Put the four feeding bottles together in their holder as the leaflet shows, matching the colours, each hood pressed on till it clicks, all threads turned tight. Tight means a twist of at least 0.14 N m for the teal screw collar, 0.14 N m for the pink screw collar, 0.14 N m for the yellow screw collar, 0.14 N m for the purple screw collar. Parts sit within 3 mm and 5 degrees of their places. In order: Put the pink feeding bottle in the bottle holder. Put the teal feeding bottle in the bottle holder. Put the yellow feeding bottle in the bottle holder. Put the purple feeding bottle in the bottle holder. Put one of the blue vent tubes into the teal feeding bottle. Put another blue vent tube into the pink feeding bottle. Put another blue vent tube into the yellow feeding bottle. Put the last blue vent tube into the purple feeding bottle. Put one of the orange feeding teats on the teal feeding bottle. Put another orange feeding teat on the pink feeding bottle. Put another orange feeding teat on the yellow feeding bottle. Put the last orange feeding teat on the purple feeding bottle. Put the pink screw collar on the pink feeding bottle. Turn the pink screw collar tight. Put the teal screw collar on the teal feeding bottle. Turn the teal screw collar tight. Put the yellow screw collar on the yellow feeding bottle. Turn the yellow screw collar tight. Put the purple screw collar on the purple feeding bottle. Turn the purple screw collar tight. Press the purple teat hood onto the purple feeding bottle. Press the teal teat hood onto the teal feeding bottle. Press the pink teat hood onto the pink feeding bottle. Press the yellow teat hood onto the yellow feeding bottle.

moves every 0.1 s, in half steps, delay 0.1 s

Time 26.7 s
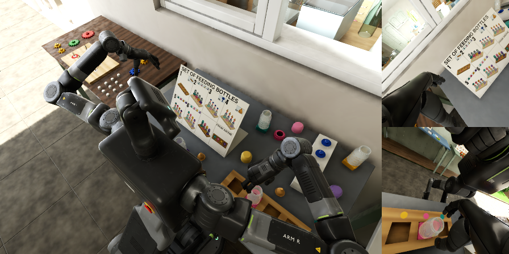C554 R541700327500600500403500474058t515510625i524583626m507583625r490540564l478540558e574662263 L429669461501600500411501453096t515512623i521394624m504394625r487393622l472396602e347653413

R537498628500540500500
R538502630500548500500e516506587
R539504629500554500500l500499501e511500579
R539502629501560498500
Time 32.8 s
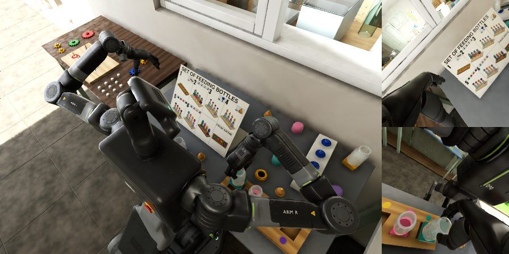C554 R525700338501600501414502449033t515520624i524568626m506569625r490542556l478542551e579669289 L429669461501600500411501453096t515512623i521394624m504394625r487393622l472396602e347653413

hold
hold
hold
hold
hold
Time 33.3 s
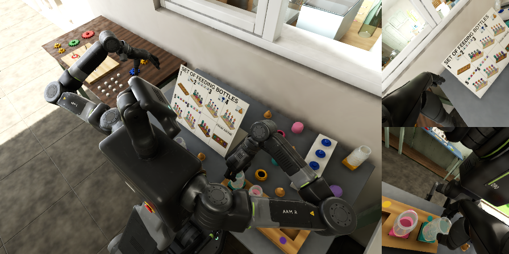C554 R524703338501600500415501448033t515520624i524568626m506569625r490542556l478542551e579670289 L429669461501600500411500453096t515512623i521394624m504394625r487393622l472396602e347653413

R502504501
R501504503
R502504501
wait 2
R503504499
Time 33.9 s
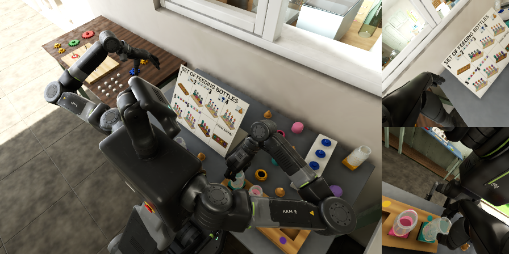C554 R524703338501600500415501448033t515520624i524568626m506569625r490542556l478542551e579670289 L429669461500600500411500453096t515512623i521394624m504394625r487393622l472396602e347653413

R504508497
R504512497
R502514496
R501514498
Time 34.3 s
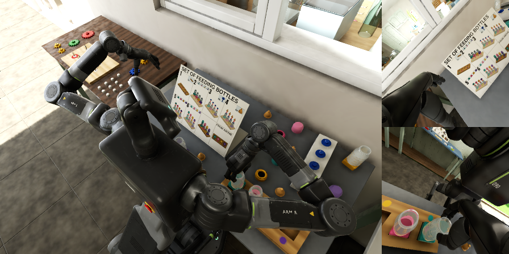C554 R525704338501600500415501448033t515520624i524568626m506569625r490542556l478542551e579671289 L429669461500600500411500453096t515512623i521394624m504394625r487393622l472396602e347653413

R501514498
R503514499
R503514499
R503514499
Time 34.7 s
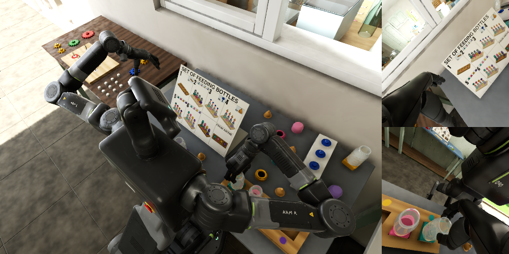C554 R524706338501600500415501448033t515520624i524568626m506569625r490542556l478542551e579672288 L429669461501600500411500453096t515512623i521394624m504394625r487393622l472396602e347653413

R503512499
R502512501
R502514501
hold
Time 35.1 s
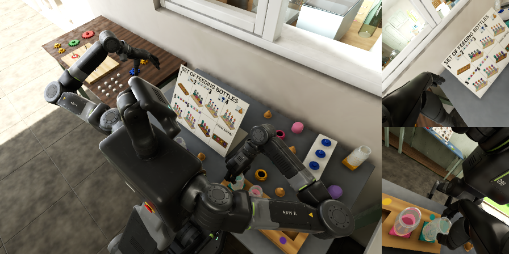C554 R524708338501600500415501448033t515520624i524568626m506569625r490542556l478542551e578673288 L429669461501600500411500453096t515512623i521394624m504394625r487393622l472396602e347653413

R503506499
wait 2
R501506498t501511498i499494498m500495498
R501506498500502500500t500501500i500499500m500499500
Rt500499500i500501500m500501500
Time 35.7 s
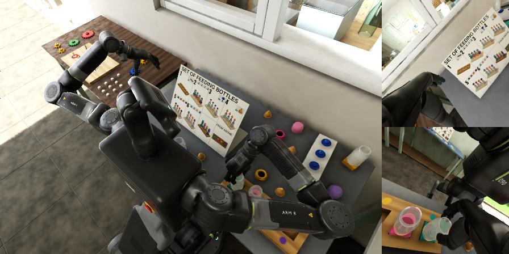C554 R525709338501600500415501448034t515519624i524568626m506568625r490542556l478542551e578673288 L429669461501600500411500453096t515512623i521394624m504394625r487393622l472396602e347653413

Rt500499500i500502500m500502500
Rt500499500i500503500m500503500
Rt500498500i500503500m500503500
Rt500493500i500511500m500509501r500500503l501498502
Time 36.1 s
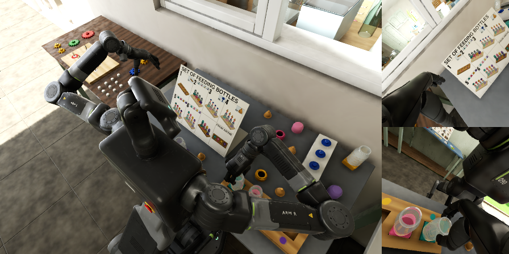C554 R525709338501600500414501449039t515517625i524571626m506571625r490542556l478542551e578673287 L429669461500600500411500453096t515512623i521394624m504394625r487393622l472396602e347653413

R502494501502502501500t500491500i500513500m500512501r500499504l500499502
R502472501502506501500i500510500m500510500r500497505l500499504
R517452502500516500500t500498500r500499506l500499503
R556446510500528500500l501498504
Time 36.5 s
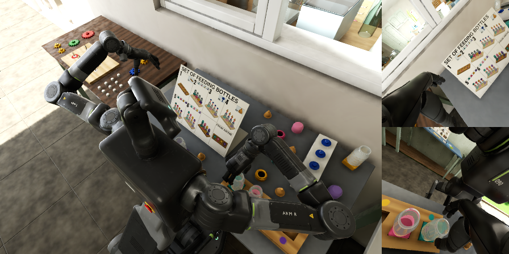C554 R525706338501600501413501451059t514509625i524583626m506583626r490540561l478541554e578672287 L429669461500600500411500453096t515512623i521394624m504394625r487393622l472396602e347653413

R597454519500542500500r500501503l501498503
R625476525500552500500r500500502l501499504
R639494529499562502500l500500502e494474449
R646502530500572500500e493474451
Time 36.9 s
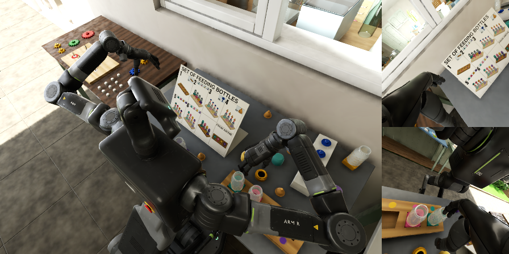C554 R544698342500600500402500479059t514510625i524584626m506583625r490540565l479539559e578667278 L429669461501600500411501453096t515512623i521394624m504394625r487393622l472396602e347653413

R644502529500582500500t501501500r500500501l500500501
R638502528501590498500
R629502527501592498500
R623502526499594497500
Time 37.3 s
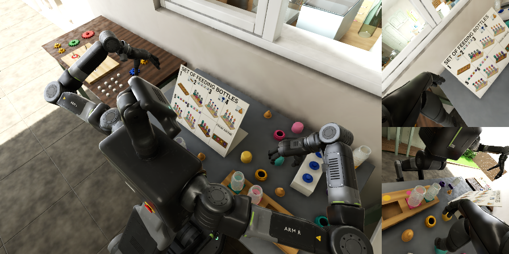C554 R572697347499600500407499535058t515510625i524584626m506583625r490540566l479539560e577663270 L429669461500600500411500453096t515512623i521394624m504394625r487393622l472396602e347653413

R618504526500594500500
R618502526501594498500
R620502527501594498500
R623502529501594498500e503488504
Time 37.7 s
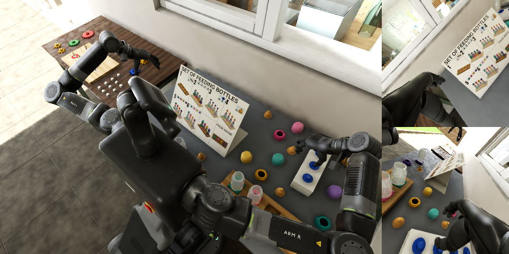C554 R595697351499600500446500584058t515510625i524584626m506583625r490540566l479539560e576662266 L429669461500600500411500453096t515512623i521394624m504394625r487393622l472396602e347653413

R630502530501594498500
R638502532499590497500
R642504532499584497500
R645502536501574498500
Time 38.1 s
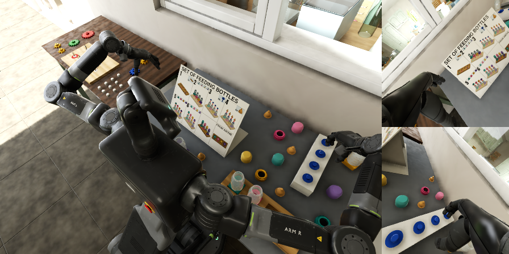C554 R621697356499600500505500600058t515510625i524584626m506583625r490540566l479539560e577661270 L429669461500600500411501453096t515512623i521394624m504394625r487393622l472396602e347653413

R639504533501562498500
R627510531499548497500
R608518527499538497500
R571532521499528497500
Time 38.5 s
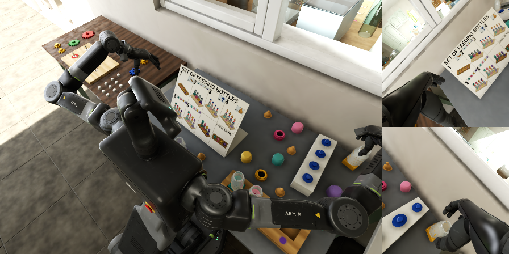C554 R648698361498600501543500590058t515510625i524584626m506583625r490540566l479539560e580661287 L429669461500600500411500453096t515512623i521394624m504394625r487393622l472396602e347653413

R537544511499518497500
R511538504
R504518502499504497500
hold
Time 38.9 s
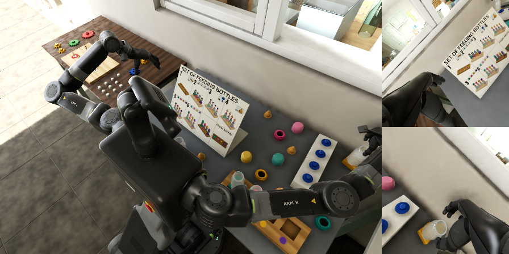C554 R655704363499600500553500585058t515510625i524584626m506583625r490540566l479539560e580661299 L429669461500600500411500453096t515512623i521394624m504394625r487393622l472396602e347653413

R500502500
hold
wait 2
R498502499
hold
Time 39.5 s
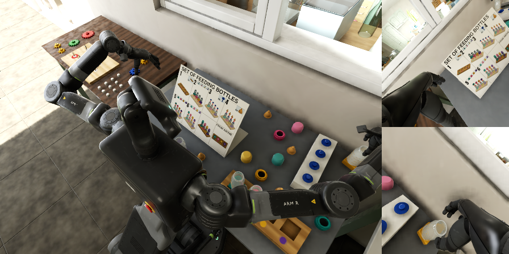C554 R655704363500600500554500584058t515510625i524584626m506583625r490540566l479539560e580662299 L429669461500600500411500453096t515512623i521394624m504394625r487393622l472396602e347653413

hold
hold
R504516500t500505500i500496500m501495500
R509532500
R509542500i500496500m500495500
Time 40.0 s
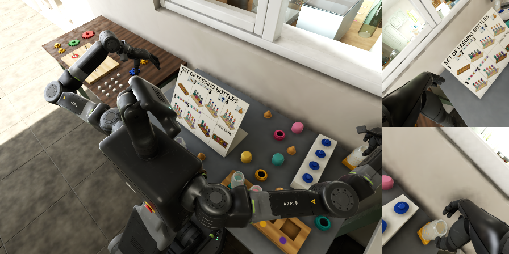C554 R656706363500600500554500584054t515513625i524582626m506581625r490540566l479539560e580662299 L429669461500600500411500453096t515512623i521394624m504394625r487393622l472396602e347653413

R504536500501500498500t500504500i500495500m500495500
R501524498t500504500i500494500m500495500
Rt500504500i500494500m500495500
Rt500504500i500494500m500495500
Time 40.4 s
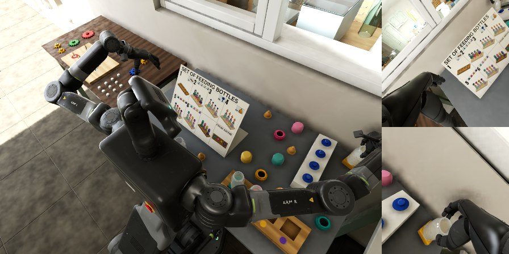C554 R656712363500600500554500584042t515517625i524575626m506575625r490540566l479539560e580665301 L429669461500600500411500453096t515512623i521394624m504394625r487393622l472396602e347653413

R500502500t500504500i500493500m500495500
Rt500504500i500493500m500495500
Rt499500500i500493500m500500499
Rt500505499i500497499m500498499
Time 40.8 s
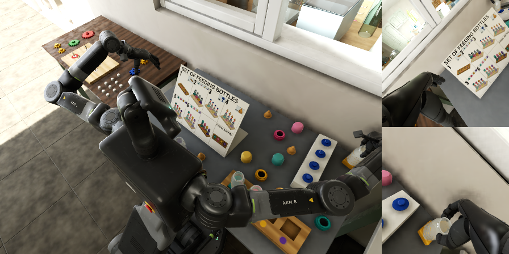C554 R656712363500600501554499584035t515519625i524569626m506570626r490540566l479539560e580665301 L429669461500600500411500453096t515512623i521394624m504394625r487393622l472396602e347653413

Rt501514497i499495498m500495498r500500497l500501498
Rt502522495i499492497m500491498l501500497
Rt502522495i498490497m499491497r500500497l501501497
Ri498489497m499490497r500500497l501501497
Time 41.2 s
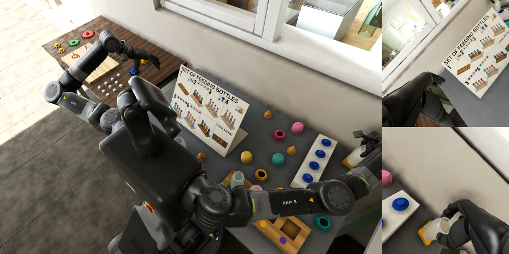C554 R656712363500600500554500584033t515521624i524568625m507570625r490540564l479539558e580665301 L429669461500600500411500453096t515512623i521394624m504394625r487393622l472396602e347653413

R500490500500498500500r500500497
R499470497500494500500r500500497l500500498
R493438496500482500500r500500497l500500498e504460500
R481406489500468500500
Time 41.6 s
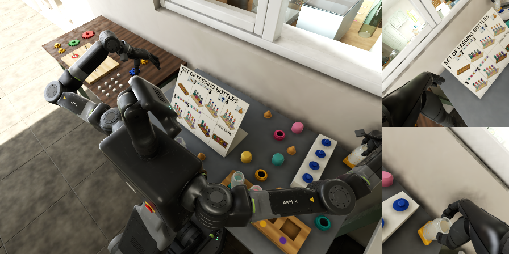C554 R656708363500600500551500586033t515521624i523568625m506570625r490540560l479540555e580664301 L429669461500600500411500453096t515512623i521394624m504394625r487393622l472396602e347653413

R455394478500452500500r500501497l500501498
R426404464500438500500
R401432452500426500500
R390462447499418502500r500501498l500501498
